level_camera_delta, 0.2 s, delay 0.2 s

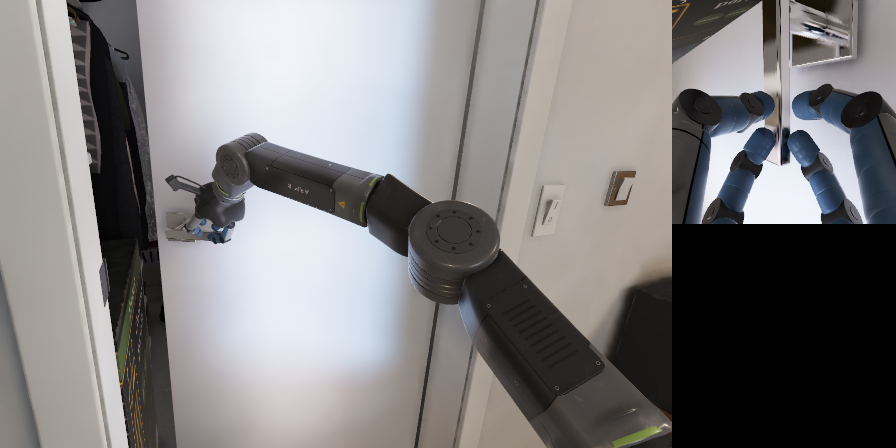R -268 246 750, -47 68 55, 63 -17 76, 22, tips 0 -20 147, 19 0 147, -3 18 146, -19 -1 147. Camera 1320, 2 28 96, 100 -5 0

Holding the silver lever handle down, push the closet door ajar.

R503479490500500500553t500473500i528500500m502529501r472501500
